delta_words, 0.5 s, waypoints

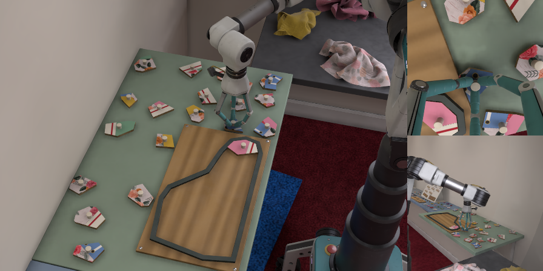R 99 1392 1349, 0 100 0, 88 1 47, 10, tips 0 -10 199, 9 6 199, -11 6 199. Base. Camera 1420, 0 73 68, 100 -1 0

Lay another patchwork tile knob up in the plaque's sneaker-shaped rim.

R left 33 up 48 near 54 ccw 21 close 10t500504499i494496497m507496497
